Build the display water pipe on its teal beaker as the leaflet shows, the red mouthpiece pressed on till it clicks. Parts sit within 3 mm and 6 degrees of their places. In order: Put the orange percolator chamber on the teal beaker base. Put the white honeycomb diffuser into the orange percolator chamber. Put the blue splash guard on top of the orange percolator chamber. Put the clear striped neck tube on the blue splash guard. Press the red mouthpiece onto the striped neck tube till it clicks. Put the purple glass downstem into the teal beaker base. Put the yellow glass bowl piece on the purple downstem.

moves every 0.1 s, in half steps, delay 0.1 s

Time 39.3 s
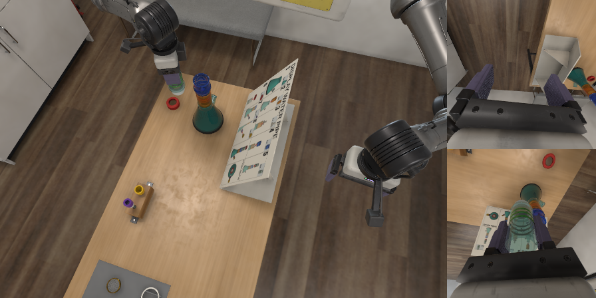C567 R460659377500600500488500599044e407633436 L567655295500600500407500537094e631641333

R576494552e508488473
R556514536
R534522521
R516516509
hold
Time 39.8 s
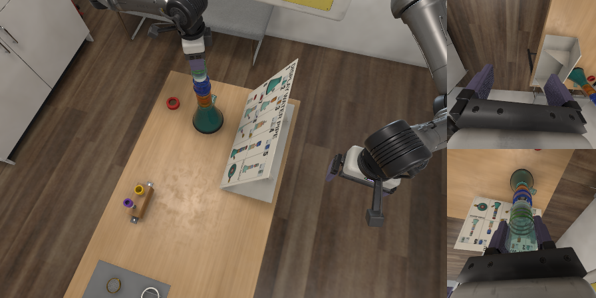C567 R475660387500600501488499599044e409630431 L567655295500600500407500537094e631641333

hold
hold
R499502502
R499506502
R497510501
R497510501
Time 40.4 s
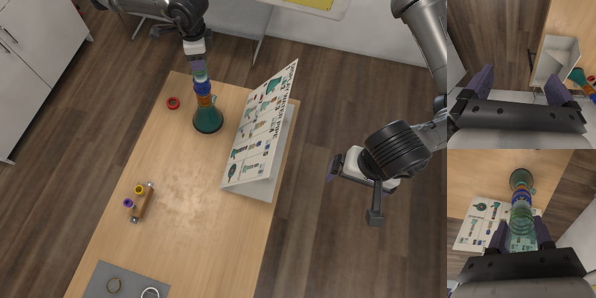C567 R475661387500600501488499599044e409631431 L567655295500600500407500537094e631641333

R499510502
R500510500
R500510500
R500510500498500499500
R500510500
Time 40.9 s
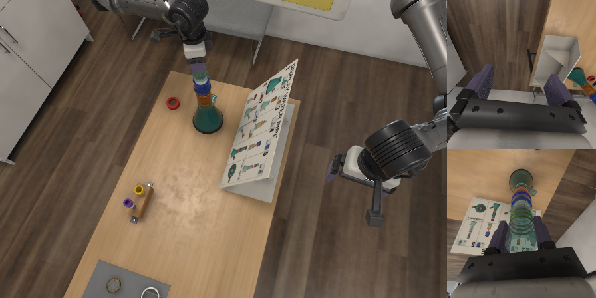C567 R475664387500600501488499599044e409633432 L567655295500600500407500537094e631641333

R500510500
R500510500
R500512500
R500512500
R500510500
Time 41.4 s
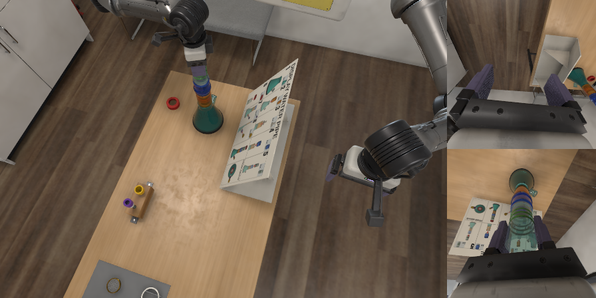C567 R475668387500600500488500599044e409635433 L567655295500600500407500537094e631641333

R500510500
R500510500
R500506500
hold
hold
R500500500
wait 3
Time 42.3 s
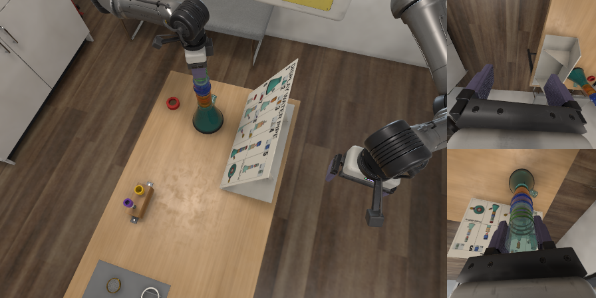C567 R475670387500600500488500599044e409636433 L567655295500600500407500537094e631641333

R500500500500500500532
hold
hold
hold
hold
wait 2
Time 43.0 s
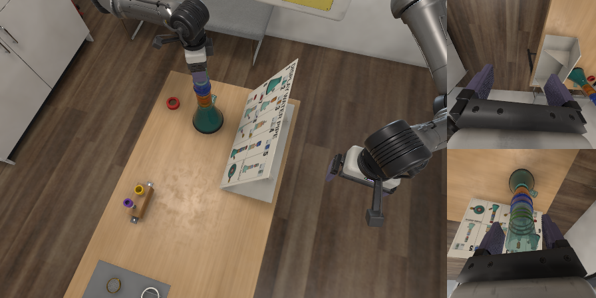C567 R475670387500600500488500599074e409636433 L567655295500600500407500537094e631641333

hold
R500496500
R500478500
R500460500
R498450499
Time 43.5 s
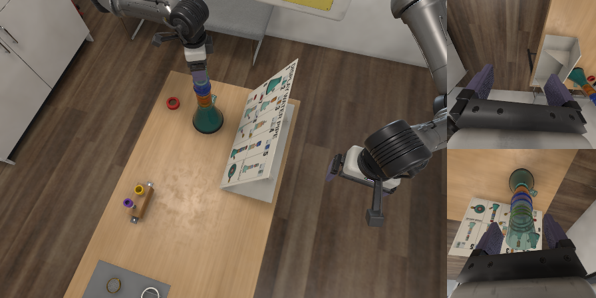C567 R475666387500600500488500599076e409635433 L567655295500600500407500537094e631641333

R492448502
R473452508
R449464517
R431480530
R424500542
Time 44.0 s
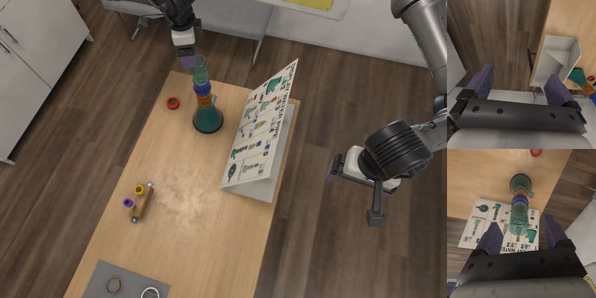C567 R467654390500600500488500599076e406628438 L567655295500600500407500537094e631641333

R429530549
R439556551
R453576547
R463588541
R472596533
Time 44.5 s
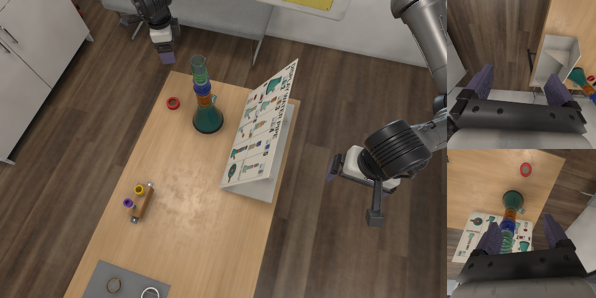C567 R451667403501600500488500599076e403627466 L567655295500600500407500537094e631641333

R478598527
R483598522
R483600518
R486600513
R486602508
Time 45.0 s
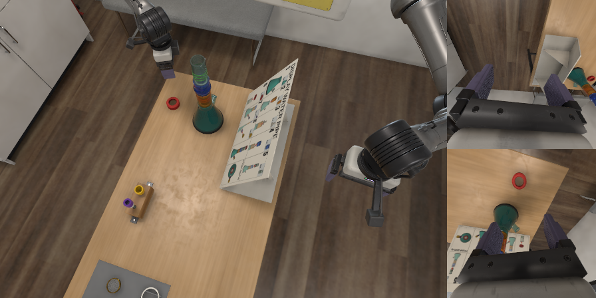C567 R445695409501600500488500599076e404631477 L567655295500600500407500537094e631641333

R485602506499498502500e502524488
R485602503e504532484
R484600496e506538478
R485600494
R484592488
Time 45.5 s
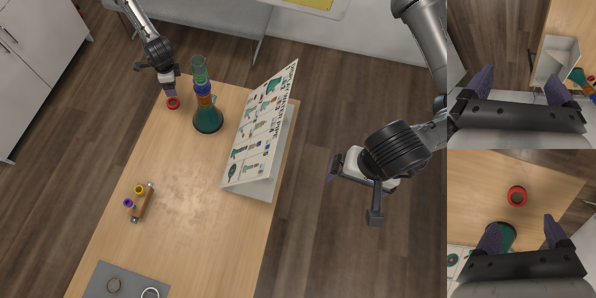C567 R441723410500600500487500599076e405639474 L567655295500600500407500537094e631641333

R484582488
R489562491
R492540493
R497520498
hold
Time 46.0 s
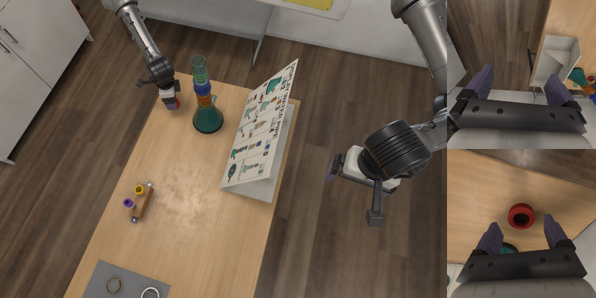C567 R438740407500600500487500599076e407649468 L567655295500600500407500537094e631641333

hold
R500502500
R498514499
R498528499
R500534500
R502530501
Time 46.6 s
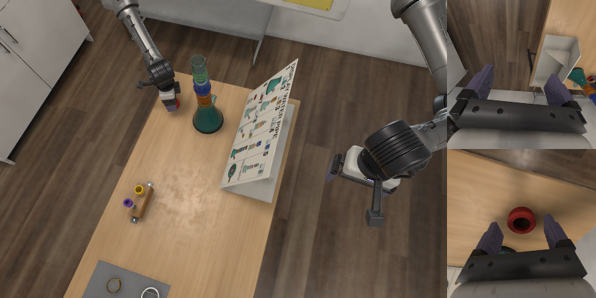C567 R438743407500600500487500599076e408651467 L567655295500600500407500537094e631641333

R500518500
R500506500
hold
hold
R500500500501502498467
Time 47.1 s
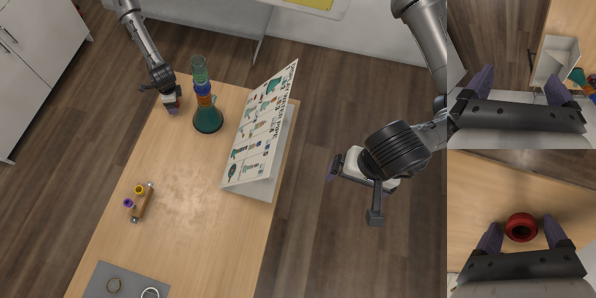C567 R438748407500600500487500599076e409653466 L567655295500600500407500537094e631641333

hold
R498500499500500500500
R500500500
hold
hold
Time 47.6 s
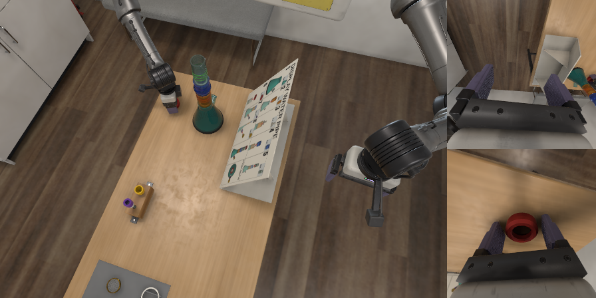C567 R438748407500600500488500599064e409653466 L567655295500600500407500537094e631641333

hold
hold
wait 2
R500488500
R500468500
R502442501
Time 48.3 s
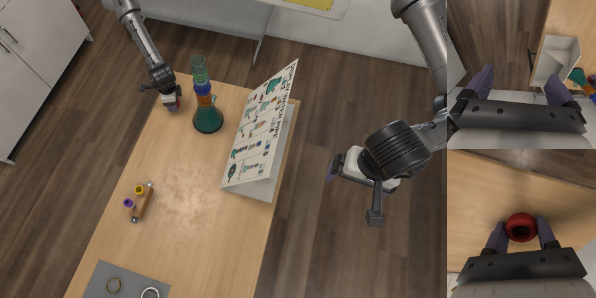C567 R438747407500600500488500599053e409653467 L567655295500600500407500537094e631641333

R503420504
R504406505
R505398503e486446524
R508396502e488446521
R509394500
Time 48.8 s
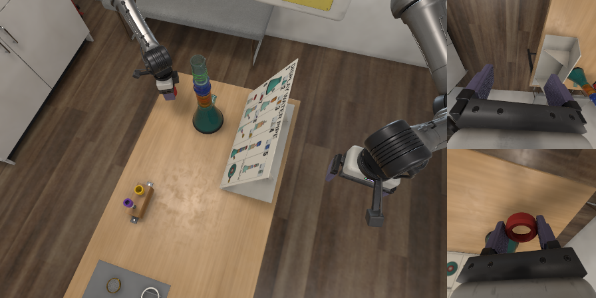C567 R439725408500600500488500599053e405642473 L567655295500600500407500537094e631641333

R512394500
R513394498
R514396496
R516396493
R519396490
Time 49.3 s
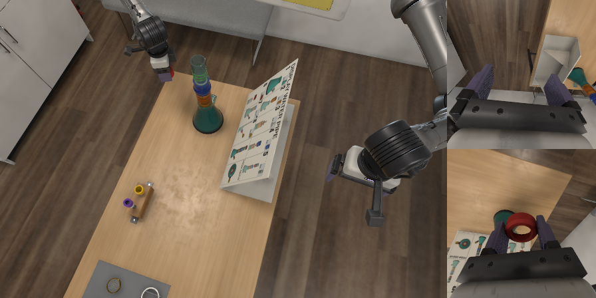C567 R442696408500600500488500599052e404631478 L567655295500600500407500537094e631641333

R523396488
R529398484
R534402480
R542406473e494492433
R551412467e495492415
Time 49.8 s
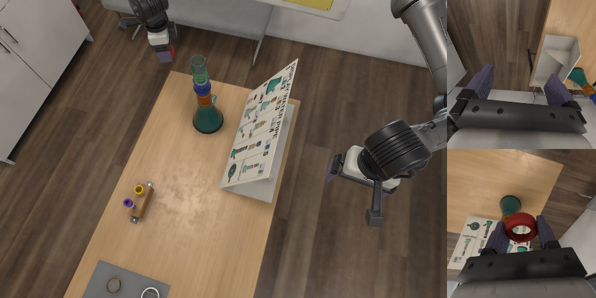C567 R449669405500600500488500599052e403627472 L567655295500600500407500537094e631641333

R561426456e504490390
R572444449
R579466445
R574490450e527494387
R558508462e522486420
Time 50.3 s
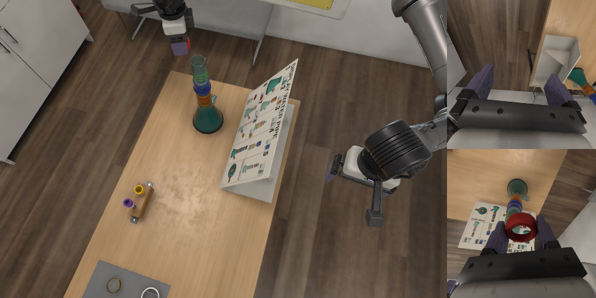C567 R466651393500600500488500599052e405625443 L567655295500600500407500537094e632641333

R536520477
R518520489
R506512497
hold
hold
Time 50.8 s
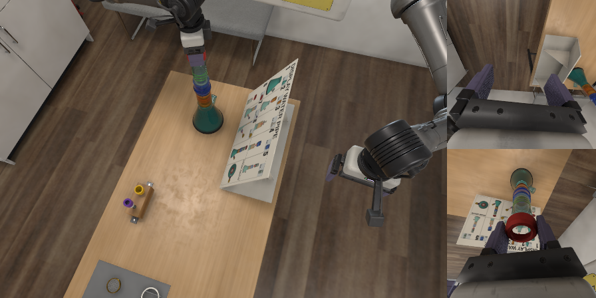C567 R475655387500600500488500599052e408625431 L567655295500600500407500537094e631641333

hold
R500504500
R500510500
R502512501
R502510501
R500510500
